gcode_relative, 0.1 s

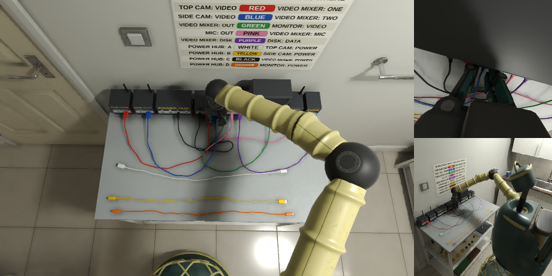R 832 -170 45, -1 0 -100, -5 -100 0, 20. Base. Camera 371 -115 1119, 33 -1 -94, -4 -100 0

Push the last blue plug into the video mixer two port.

G91 G1 X0.0 Y0.0 Z0.0 A0.0 B0.0 C0.0 S0.0
